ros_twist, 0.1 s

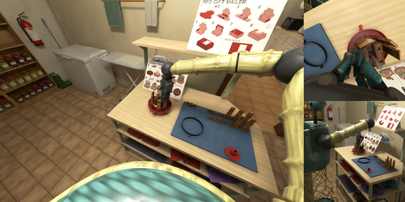R 713 134 181, -1 -1 -100, 70 71 -1, 7. Base. Camera 128 28 712, 68 25 -70, 34 -94 0

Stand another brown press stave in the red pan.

twist: {linear: {x: 0.010, y: 0.002, z: -0.023}, angular: {x: 0.00, y: 0.00, z: 0.00}}
gripper: {position: 0.000}
cmd_vel: {linear: {x: 0.000, y: 0.000}, angular: {z: 0.00}}
